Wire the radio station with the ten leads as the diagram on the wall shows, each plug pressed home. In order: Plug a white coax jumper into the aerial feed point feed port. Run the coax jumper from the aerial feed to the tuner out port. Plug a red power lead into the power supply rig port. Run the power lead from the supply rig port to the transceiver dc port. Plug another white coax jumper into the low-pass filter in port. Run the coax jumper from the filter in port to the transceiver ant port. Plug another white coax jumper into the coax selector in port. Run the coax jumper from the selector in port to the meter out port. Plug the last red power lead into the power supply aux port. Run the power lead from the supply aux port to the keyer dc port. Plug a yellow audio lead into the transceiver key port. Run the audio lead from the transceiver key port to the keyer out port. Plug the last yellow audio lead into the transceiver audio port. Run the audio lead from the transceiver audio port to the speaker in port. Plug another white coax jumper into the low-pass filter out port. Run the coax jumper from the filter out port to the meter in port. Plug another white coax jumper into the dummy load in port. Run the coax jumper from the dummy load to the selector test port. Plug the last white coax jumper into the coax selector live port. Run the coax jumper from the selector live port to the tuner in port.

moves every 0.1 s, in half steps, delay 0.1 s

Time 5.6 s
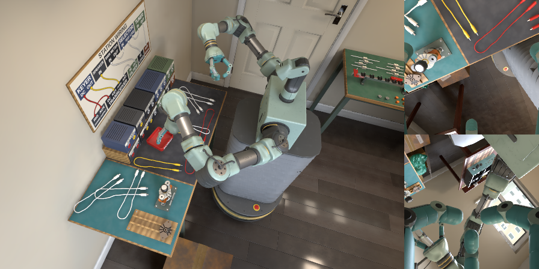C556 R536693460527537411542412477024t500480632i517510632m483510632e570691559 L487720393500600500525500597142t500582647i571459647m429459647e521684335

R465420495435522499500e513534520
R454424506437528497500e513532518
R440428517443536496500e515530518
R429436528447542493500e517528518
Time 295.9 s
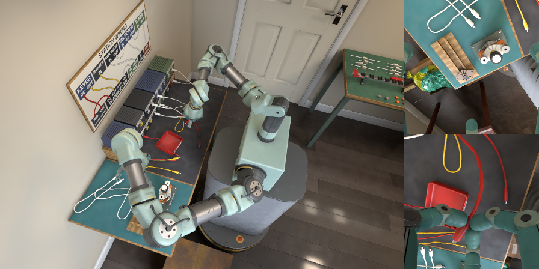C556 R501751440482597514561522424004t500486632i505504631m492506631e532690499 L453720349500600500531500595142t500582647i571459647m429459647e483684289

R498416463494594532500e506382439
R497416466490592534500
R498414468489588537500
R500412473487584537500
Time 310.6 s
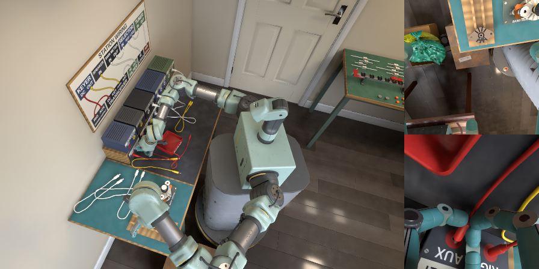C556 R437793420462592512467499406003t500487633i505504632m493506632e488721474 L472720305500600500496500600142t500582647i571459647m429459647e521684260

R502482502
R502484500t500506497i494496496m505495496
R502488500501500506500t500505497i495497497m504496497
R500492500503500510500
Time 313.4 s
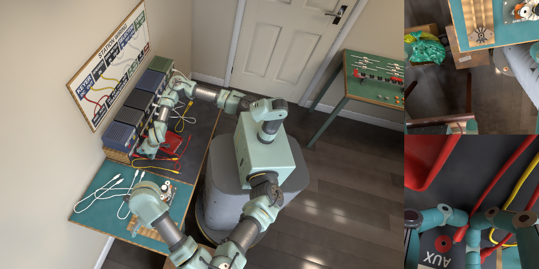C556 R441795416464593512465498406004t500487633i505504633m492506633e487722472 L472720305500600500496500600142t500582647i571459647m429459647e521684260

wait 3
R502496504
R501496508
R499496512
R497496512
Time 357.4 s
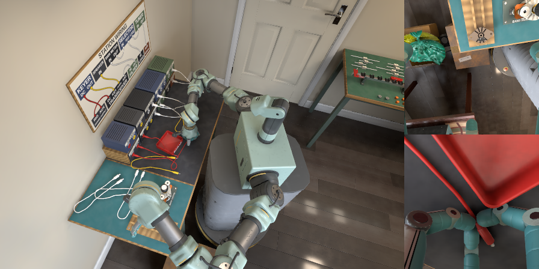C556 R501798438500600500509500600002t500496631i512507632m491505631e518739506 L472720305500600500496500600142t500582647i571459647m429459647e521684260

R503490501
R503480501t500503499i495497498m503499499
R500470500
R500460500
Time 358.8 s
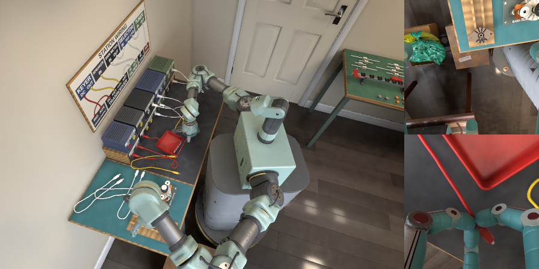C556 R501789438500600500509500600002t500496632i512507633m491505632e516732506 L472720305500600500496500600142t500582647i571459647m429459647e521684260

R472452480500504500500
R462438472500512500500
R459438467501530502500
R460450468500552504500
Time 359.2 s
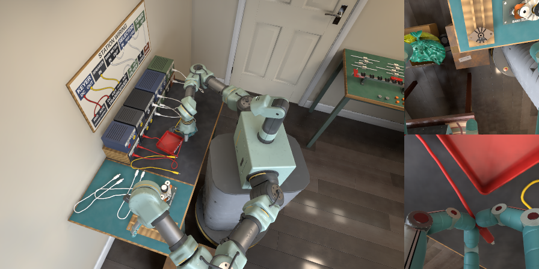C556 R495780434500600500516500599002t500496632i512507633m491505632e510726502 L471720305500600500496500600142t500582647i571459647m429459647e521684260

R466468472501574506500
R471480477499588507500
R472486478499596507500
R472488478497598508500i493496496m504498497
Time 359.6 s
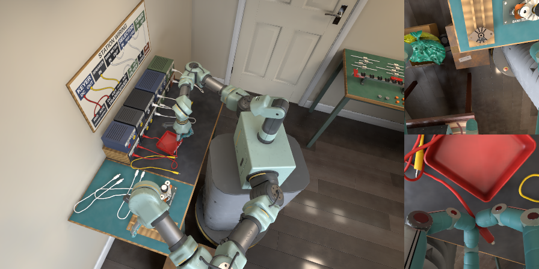C556 R489776430496600501560501580002t500496632i512507633m491505632e505719498 L472720305500600500496500600142t500582647i571459647m429459647e521684260

R471490477497598508500t500505496i493495495m505497496
R472490476495598509500i492495495m506497496
R473490477495598509500
R472488478494598510500
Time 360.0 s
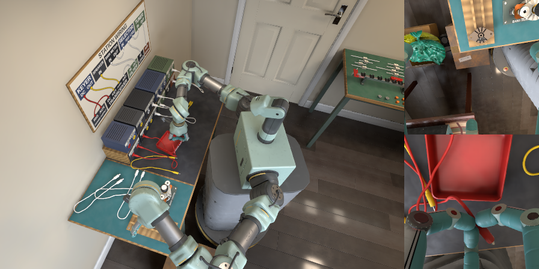C556 R483774426493600502594506534002t500496632i511507632m492505631e501714493 L472720305500600500496500600142t500582647i571459647m429459647e521684260

R472488478494598510500
R472488478492598511500
R472488478491598509500
R473488477489598510500e482480473
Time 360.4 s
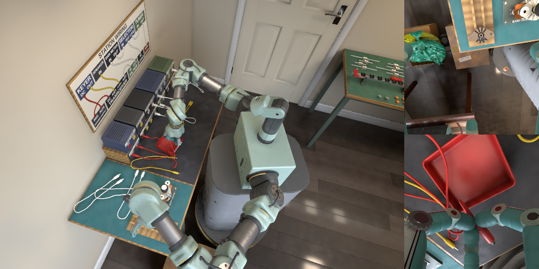C556 R478773422489599504597512477002t500496632i511507632m492505631e497708489 L472720305500600500496500600142t500582647i571459647m429459647e521684260

R472488478489598510500
R473490477490598512500
R472490478487598511500
R473490477487598511500
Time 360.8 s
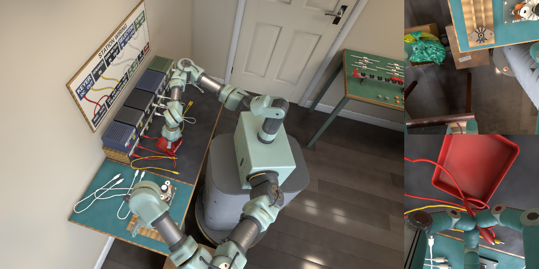C556 R473771418485599505567513427002t500496632i511507632m492505631e495704484 L472720305500600500496500600142t500582647i571459647m429459647e521684260

R472488478486598512500
R472488478486598512500
R472488478484596512500
R472488478484596512500
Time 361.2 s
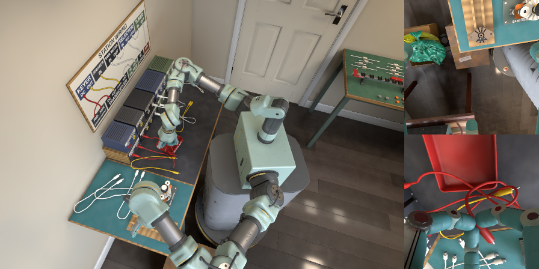C556 R467770414482598506515509402002t500496632i511507632m492505631e492698478 L472720305500600500496500600142t500582647i571459647m429459647e521684260

R473488477482596513500
R472490478482596513500
R472488478480596514500
R472490478480596514500
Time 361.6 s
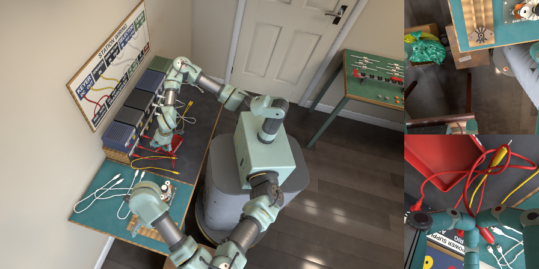C556 R462768410478597507459498409002t500496632i511507632m492505631e491692472 L472720305500600500496500600142t500582647i571459647m429459647e521684260

R472488478478596515500
R472488478478596513500
R472490480476594514500e492484466
R469492482478588513500e491488464
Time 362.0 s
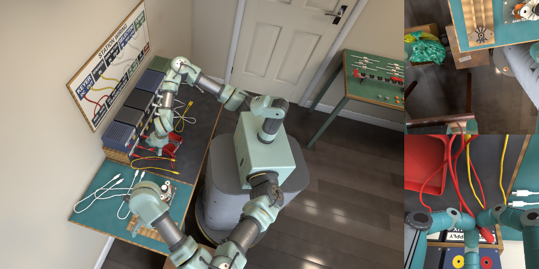C556 R457767407475596508421485440002t500496632i511507632m492505631e490687466 L472720305500600500496500600142t500582647i571459647m429459647e521684260

R458502492481572512500e489502474
R447510501487554509500e488514481
R437518513492532506500t500504497i493496496m504498497
R435522518t500504498i495496497m503498498
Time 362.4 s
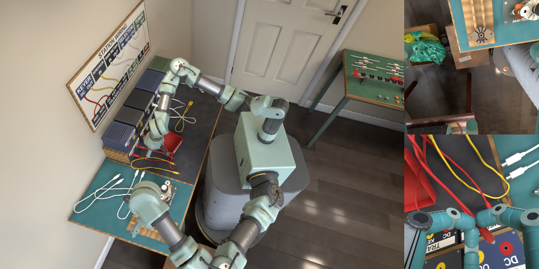C556 R449768405473596509406475478002t500496632i511507632m492505631e488688462 L472720305500600500496500600142t500582647i571459647m429459647e521684260

R449518518
R465512515
R484504508i494496496
hold
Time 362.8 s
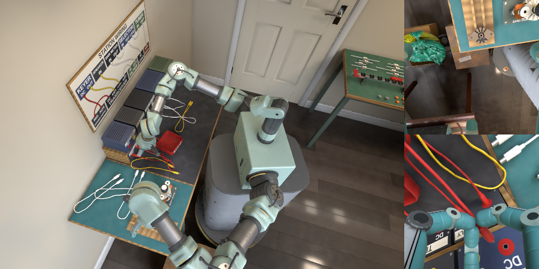C556 R441771408472596509405474482002t500496633i512507633m491505632e487692463 L471720305500600500496500600142t500582647i571459647m429459647e521684260

Rm504498497
hold
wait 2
R500496500
R496494497
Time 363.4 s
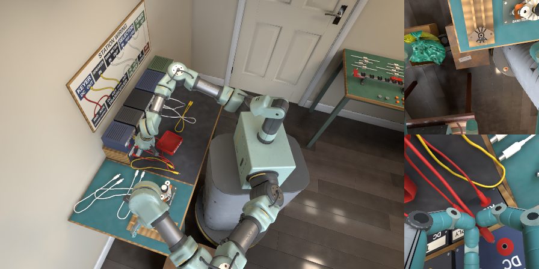C556 R440771408472596509405474482002t500496633i512507633m492505632e487693463 L472720305500600500496500600142t500582647i571459647m429459647e521684260

R493492495
R493492495
R493492495
R491492495
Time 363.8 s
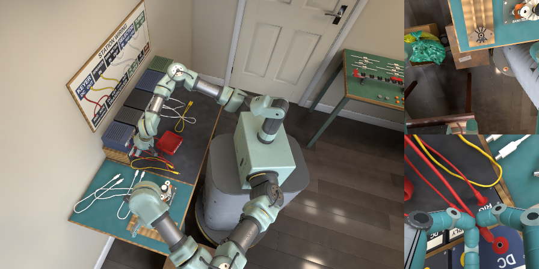C556 R439770407472596509405474482002t500496633i512507633m492505632e487692461 L472720305500600500496500600142t500582647i571459647m429459647e521684260

R491492495
R492494497
R492498502
R494500505
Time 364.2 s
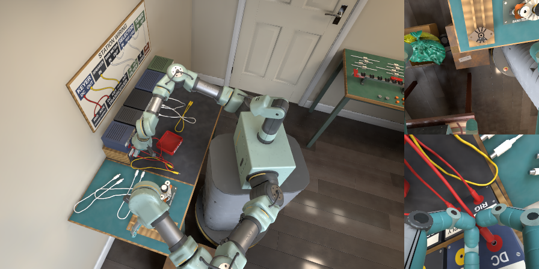C556 R437770406472596509405474482002t500496633i512507633m492505632e486693460 L472720305500600500496500600142t500582647i571459647m429459647e521684260

R493502508
R493502508
R493502508
R495500507
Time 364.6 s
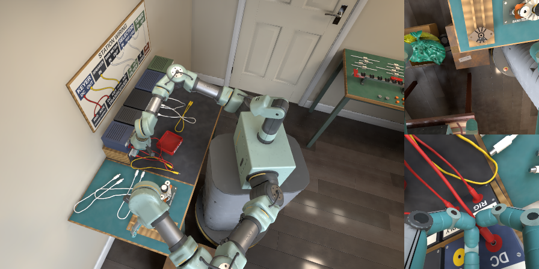C556 R435770407472596509405474482002t500496633i512507633m492505632e486694460 L472720305500600500496500600142t500582647i571459647m429459647e521684260

R496496504
R496490504t500505497
R496486502t500505496i493496495m505497497
R496482502t500506495i492495494m506497496
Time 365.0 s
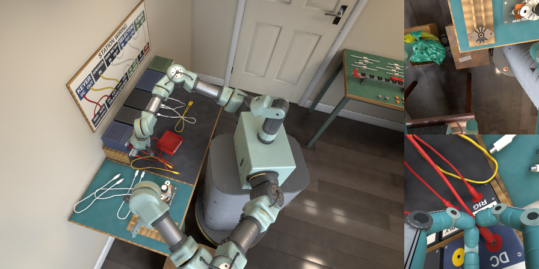C556 R435770407472596509405474482002t500496633i512507633m492504631e486694461 L472720305500600500496500600142t500582647i571459647m429459647e521684260

R496482502499500503500
R496484502502500508500
R497488504506500517500
R497492504509500527500
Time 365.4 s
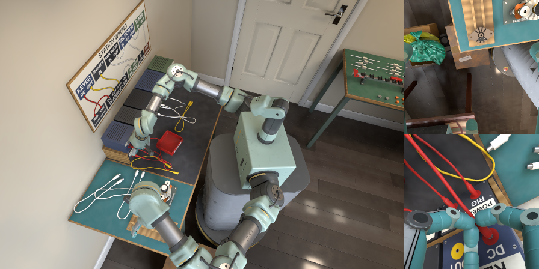C556 R435768407469594510406471481002t500496632i512506632m492504631e486692460 L472720305500600500496500600142t500582647i571459647m429459647e521684260

R495494504511498532500
R496494504510498529500
R494494505508498521500
R492496506
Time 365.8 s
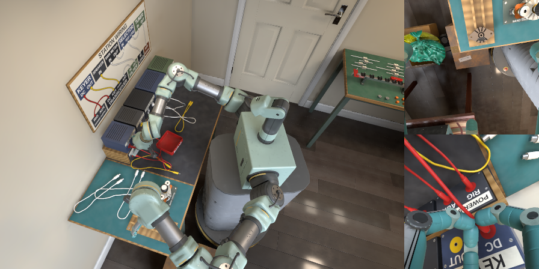C556 R434767407454587515412457478002t500496632i512505633m492504631e487690460 L472720305500600500496500600142t500582647i571459647m429459647e521684260

hold
hold
hold
hold
Rt500511492i485493489m512495491
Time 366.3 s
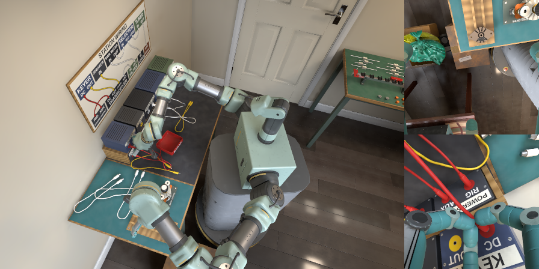C556 R434768407453587515413457478002t500495632i513505633m492503631e487690459 L472720305500600500496500600142t500582647i571459647m429459647e521684260

R493494508499502503500t500518485i476489478m520490480
R491494509t500523479i471486469m525487471
R489494510m525487472
R487494511502502504500t500521481
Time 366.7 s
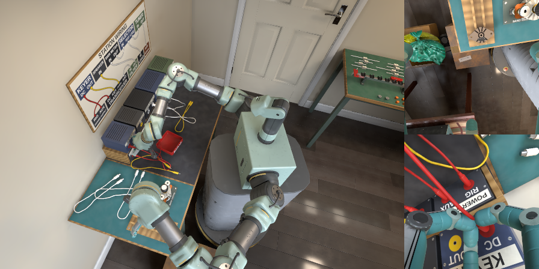C556 R434767407453587515413456478000t500497631i512505632m492503631e487690460 L472720305500600500496500600142t500582647i571459647m429459647e521684260

R484494512
R479496512
R478496513
R476496514
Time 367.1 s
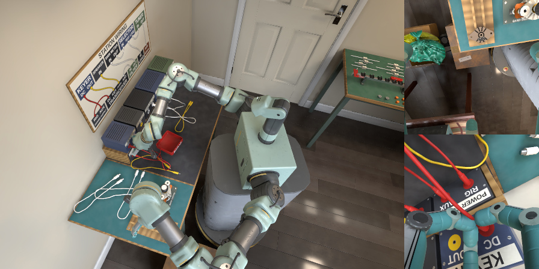C556 R433767407453587515413456478000t500496631i512505632m492503631e486691459 L472720305500600500496500600142t500582647i571459647m429459647e521684260

R472494516
R476494514
R474492515
R470492517
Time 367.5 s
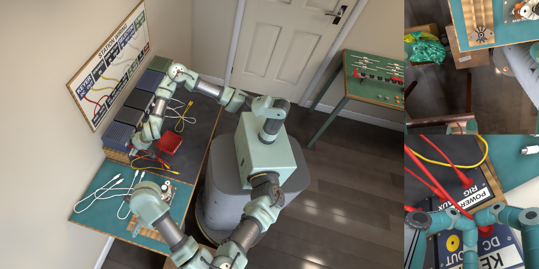C556 R432768408453587515413457478000t500496631i512504632m493502630e486691459 L472720305500600500496500600142t500582647i571459647m429459647e521684260

R466492517
R499500503500500500500
hold
hold
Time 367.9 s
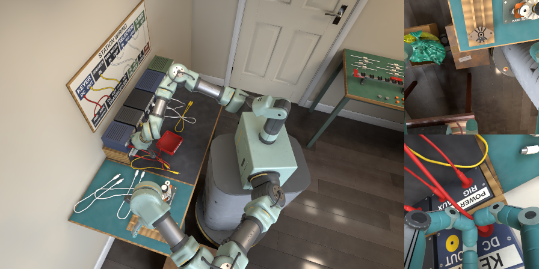C556 R432768408453587515413457478000t500496631i512504632m493502630e486692459 L471721305500600500496500600142t500582647i571459647m429459647e520684260

hold
hold
hold
R499496503i472486471
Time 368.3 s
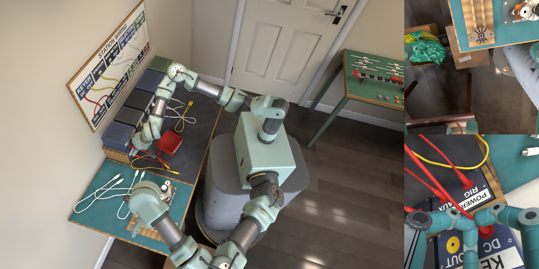C556 R433768408453587515412457478000t500496631i512505632m493503631e486691459 L472720305500600500496500600142t500582647i571459647m429459647e521684260

R501496502t500515487i477489478m519491480
R503496501t500499497i491497492m505499494
R503494501t500486501i504504500m492506501
R507490501t500483502i506506501m490507502
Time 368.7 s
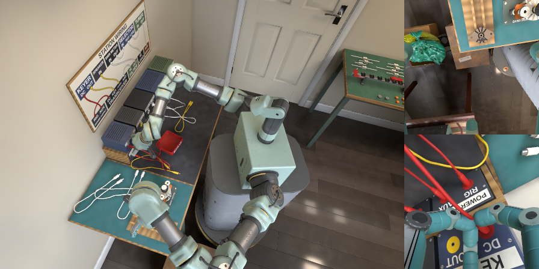C556 R432768408453587515413457478008t500490630i513506631m489505630e486691459 L471721305500600500496500600142t500582647i571459647m429459647e521684260

R514482497499500498500t500483503i507507501m491508503
R528472493498500492500t500492502i504504501m495504502
R539464490497500484500t500499500i501501500
R556464483496492473500t500502500
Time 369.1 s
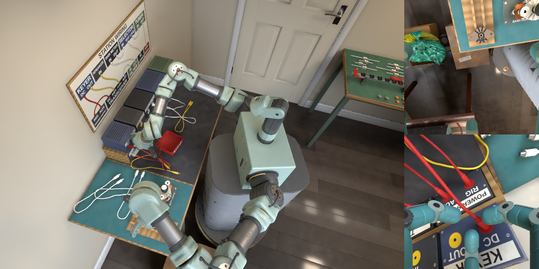C556 R437764406458590514410462478025t500478633i518511632m483510632e487688459 L472720305500600500496500600142t500582647i571459647m429459647e521684260

R565468479497480466500
R562480481506456466500
R553494481513434471500
R545506482520418477500
